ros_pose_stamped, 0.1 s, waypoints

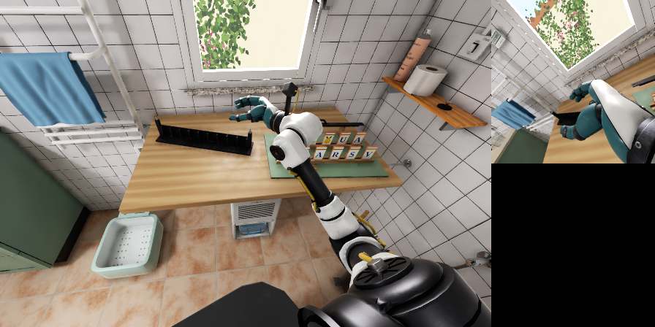R 568 -261 264, 60 76 -24, 79 -61 3, 61, tips 15 9 124, 24 82 125, 6 86 125, -10 41 66, -22 39 60. Base. Camera 89 -43 570, 62 -33 -72, -45 -89 2
pose: {position: {x: 0.5677, y: -0.2612, z: 0.2640}, orientation: {x: -0.703, y: -0.354, z: -0.559, w: 0.260}}
gripper: {position: 0.0605}
thumb: {thumb_x: 0.0151, thumb_y: 0.0086, thumb_z: 0.1244}
index: {index_x: 0.0239, index_y: 0.0824, index_z: 0.1254}
middle: {middle_x: 0.0060, middle_y: 0.0858, middle_z: 0.1254}
ring: {ring_x: -0.0101, ring_y: 0.0405, ring_z: 0.0660}
little: {little_x: -0.0216, little_y: 0.0394, little_z: 0.0599}
base: {forward: 0.0000, left: 0.0000, turn_left: 0.000}

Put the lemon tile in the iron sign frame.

pose: {position: {x: 0.5673, y: -0.3166, z: 0.2506}, orientation: {x: -0.721, y: -0.386, z: -0.517, w: 0.250}}
gripper: {position: 0.0394}
thumb: {thumb_x: 0.0151, thumb_y: 0.0206, thumb_z: 0.1244}
index: {index_x: 0.0239, index_y: 0.0704, index_z: 0.1254}
middle: {middle_x: 0.0060, middle_y: 0.0738, middle_z: 0.1254}
ring: {ring_x: -0.0102, ring_y: 0.0406, ring_z: 0.0657}
little: {little_x: -0.0214, little_y: 0.0395, little_z: 0.0598}
base: {forward: 0.0000, left: 0.0001, turn_left: 0.000}
